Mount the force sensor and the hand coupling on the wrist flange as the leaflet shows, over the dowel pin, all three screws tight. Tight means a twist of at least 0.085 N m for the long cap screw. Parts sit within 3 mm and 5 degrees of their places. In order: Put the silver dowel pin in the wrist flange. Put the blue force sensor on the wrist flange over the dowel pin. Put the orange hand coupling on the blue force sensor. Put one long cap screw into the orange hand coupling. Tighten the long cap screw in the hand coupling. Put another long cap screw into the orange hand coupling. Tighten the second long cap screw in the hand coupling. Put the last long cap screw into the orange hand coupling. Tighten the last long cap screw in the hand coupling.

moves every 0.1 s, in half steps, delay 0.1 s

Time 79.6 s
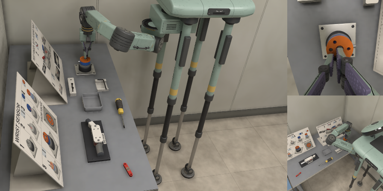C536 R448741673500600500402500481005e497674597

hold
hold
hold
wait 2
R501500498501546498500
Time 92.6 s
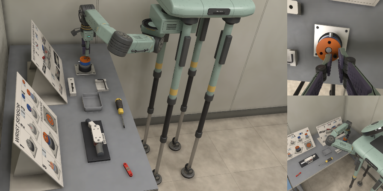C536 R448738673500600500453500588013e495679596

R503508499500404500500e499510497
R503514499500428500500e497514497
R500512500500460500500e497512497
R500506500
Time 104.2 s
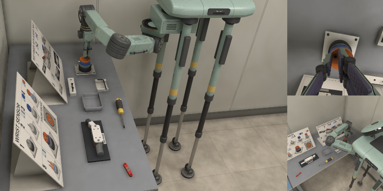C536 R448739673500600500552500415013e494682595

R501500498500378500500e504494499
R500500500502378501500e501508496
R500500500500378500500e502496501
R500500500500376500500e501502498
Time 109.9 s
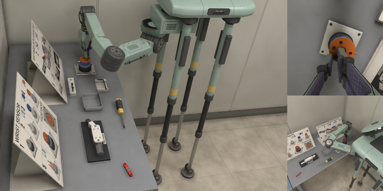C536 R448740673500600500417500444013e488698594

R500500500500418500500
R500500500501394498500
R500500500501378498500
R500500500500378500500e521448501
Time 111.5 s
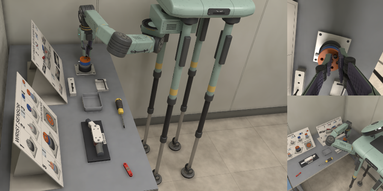C536 R448739673500600500582500558013e495679596

R500500500500378500500e500500500
R500500500500376500500e501492503
R500500500500378500500e496508501
R500500500498378499500e499494504
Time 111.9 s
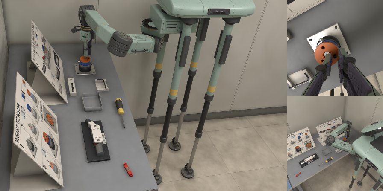C536 R448739673500600500507500600013e495679596

R502500501500376500500e500502500
R502500501500380500500e502496501
R503508499500404500500e497512497
R501516498500430500500e494516498
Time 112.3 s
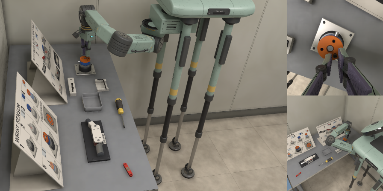C536 R448739673500600500429500570013e495679596

R500514500500460500500
R500504500
hold
hold
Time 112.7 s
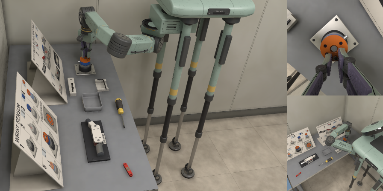C536 R448741673500600500410500543013e495681595

R500500500500500500487
hold
hold
hold
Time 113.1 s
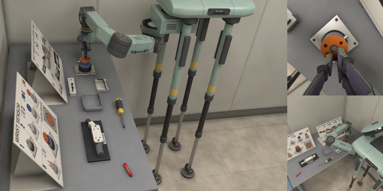C536 R448741673500600500410500543006e495680595

hold
hold
R500500500500510500500
R500500500500550500500
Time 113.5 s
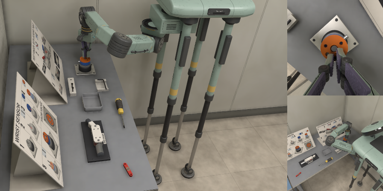C536 R448741673500600500410500543005e495680595

R498500499500594500500
R498500499500618500500
R498500499500622500500e480554497
R498500499500624500500
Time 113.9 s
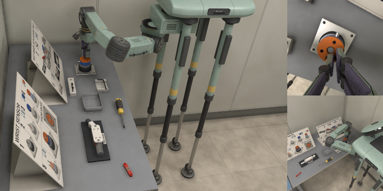C536 R448741673500600500445500584004e493686594

R498500499501624498500e485540499
R498500499501624498500e496510501
R497500501500624500500
R497500501500624500500e500496500
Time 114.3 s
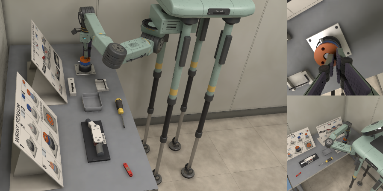C536 R448741673500600500530500595004e490694594

R497500501500624500500e500496500
R499500502500622500500e500496500
R499500502500624500500e500498500
R499500502502624501500e500504500
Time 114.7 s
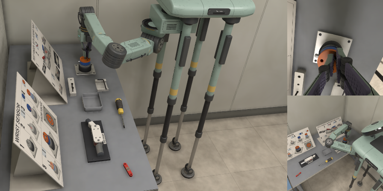C536 R448741673500600500593500538004e490694594

R499500502502624501500e505494498
R499500502500622500500
R501500503500624500500e497500501
R502500501500624500500e500500500
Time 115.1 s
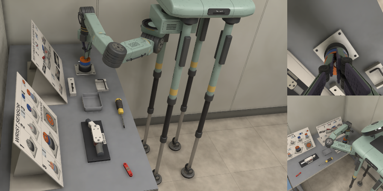C536 R448741673500600500588500453004e490694594

R502500501500622500500e500500500
R502500501500626500500e502494501
R502500501500620500500
R502500501500604500500e500500500
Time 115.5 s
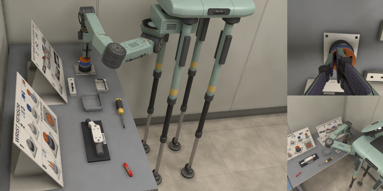C536 R448741673500600500519500402004e490694594

R500500500500586500500e504488499
R500500500500570500500
R500500500500556500500
R500500500500544500500
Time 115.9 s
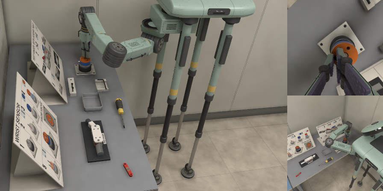C536 R448741673500600500457500410004e490693594

R500500500500532500500
R500500500500524500500
R500500500500518500500
hold
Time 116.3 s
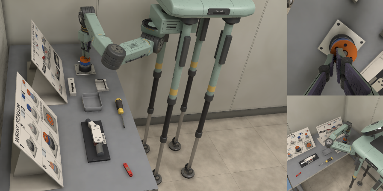C536 R448741673500600500436500423004e489696594

R500500500500504500500
hold
hold
R500500500500502500514
R500500500500502500507
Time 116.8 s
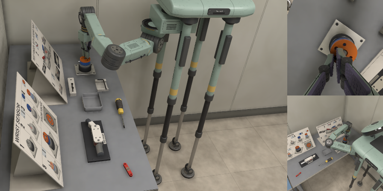C536 R448741673500600500433500426004e489696594

hold
hold
hold
hold
R499486491500500500503
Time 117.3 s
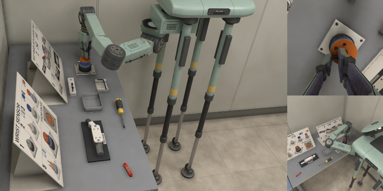C536 R448741673500600500432500427013e489696594

R496472480500496500500
R492470457500478500500
R486480436500456500500
R484492425500428500500
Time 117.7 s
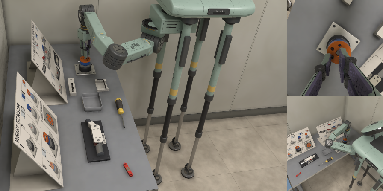C536 R448737669500600500436500423016e492695593

R485496427500406500500
R488500437500398500500e552470484
R489500441500394500500
R489500445498394499500
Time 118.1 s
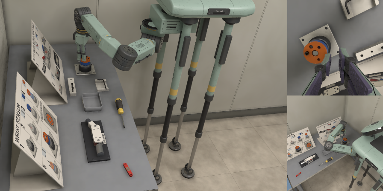C536 R444736655500600500491500400016e503691588

R489500447500394500500
R488500449500394500500
R489500447500392500500
R490498450498396499500
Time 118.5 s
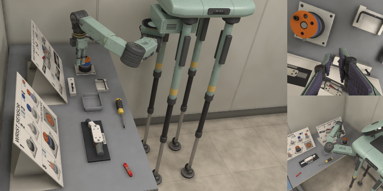C536 R442736643500600501563500422016e512685587

R491500448498394499500
R491500448499396502500
R489500445499394502500e525486500
R489504441500394500500e518502496
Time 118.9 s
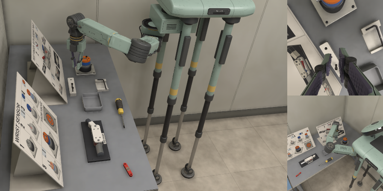C536 R440736633500600500599500485016e518679587

R488512438500396500500e514504496
R487530440498406499500e513498498
R489544452498424499500
R495548471498454499500
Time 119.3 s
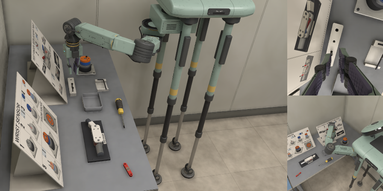C536 R438739621500600501584499555016e521679586

R498540489499484502500
R500524500
hold
hold
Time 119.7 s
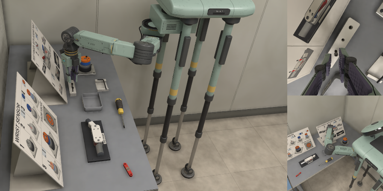C536 R437747617500600500571500571016e521682585

hold
R500510500
R502522501
R501526503
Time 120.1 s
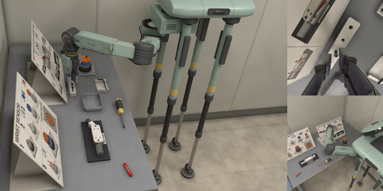C536 R437748617500600500571500570016e521682585

R499522502
R500514500
hold
hold
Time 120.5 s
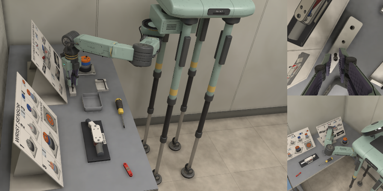C536 R437752617500600500571500570016e521684585

hold
R500500500500500500484
hold
hold
hold
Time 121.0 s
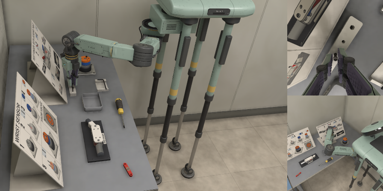C536 R437752617500600500571500570008e521684585

hold
hold
hold
hold
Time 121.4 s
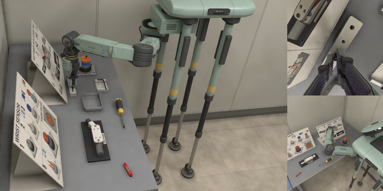C536 R437752617500600500571500570006e521684585

hold
hold
R500482500
R500460500500496500500
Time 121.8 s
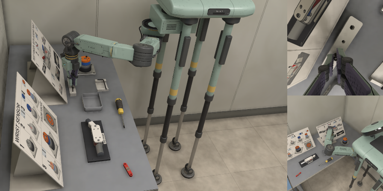C536 R437752617500600500571500570006e521684585

R500438500500484500500
R501426504500468500500e502478507
R501420515500440500500e497480508
R502422530500412500500e489486507
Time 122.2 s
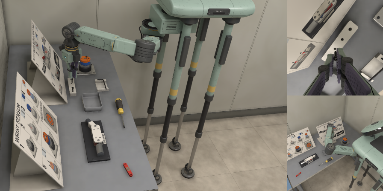C536 R437739618500600500559500581006e522679586

R505440546501398498500e484482509
R506462557501396498500e478490507
R505480563500396500500e475498506
R507492564500396500500e476496509
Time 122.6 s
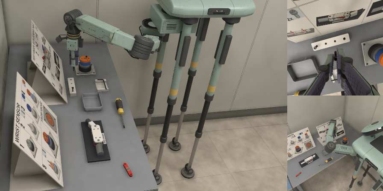C536 R438728628500600500492500600006e519676588

R507498564500396500500e472502507
R507500566500396500500e471496509
R507500566502396501500e470500508
R508500568502396501500e465504509
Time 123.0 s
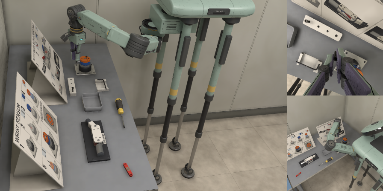C536 R440727641500600499427500568006e514676589

R508500575502396501500e463494515
R508502579501398498500e455494518
R508502579501416498500e457490521
R510506575502436501500e462484525
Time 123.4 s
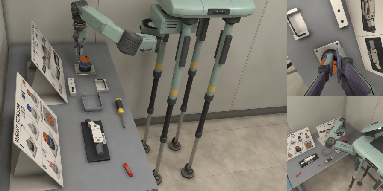C536 R441727657500600500400500502006e506674593

R506512555500464500500e474482520
R504518537e481492512
R502514518
hold
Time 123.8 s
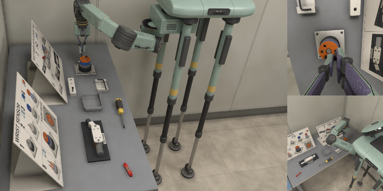C536 R443730667500600499402500481005e499672597

hold
hold
hold
R498504499
R498510499
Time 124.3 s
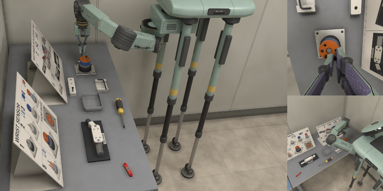C536 R443730667500600500402500481005e499672597

R500512500
R500512500502500501500
R500512500
R500512500
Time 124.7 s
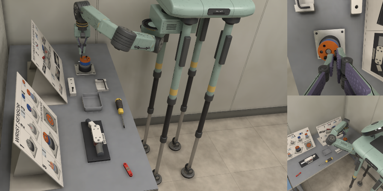C536 R442733667500600500402500481005e499673597

R500510500
R500510500
R500510500
R500510500
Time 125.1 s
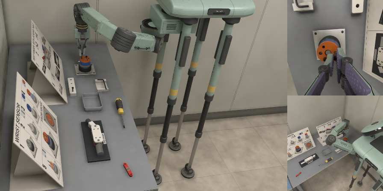C536 R442735667500600500402500481005e499674596

R500510500
R500512500
R500512500
R500510500
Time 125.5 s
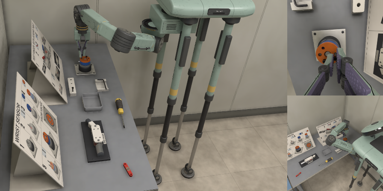C536 R442737667500600500402500481005e498674596

R500510500
R500510500
R500512500
R500510500
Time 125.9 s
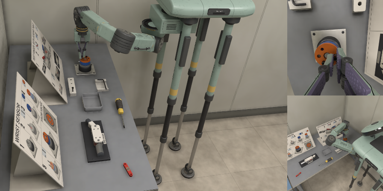C536 R442739667500600500402500481005e498675596

R500510500
R500510500
R500506500499500502500
R500500500
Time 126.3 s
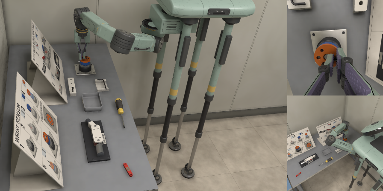C536 R443741667500600500402500481005e498676596

hold
hold
hold
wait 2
R498500499500550500500
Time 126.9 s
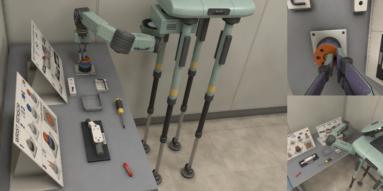C536 R443741667500600500402500481005e498675596

R498500499500600500500
R498500499500622500500
R498500499499626502500e484552490
R498500499499624502500
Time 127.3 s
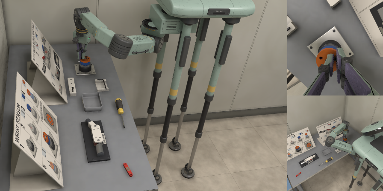C536 R443741667500600500411500546005e496681594

R498500499500624500500
R498500499500626500500
R498500499500626500500
R498500499500624500500e494518500
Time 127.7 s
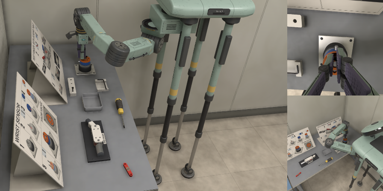C536 R442741667500600500478500598005e493691593

R497500501500626500500e496508501
R497500501500626500500
R497500501500624500500e499496502
R497500501500626500500
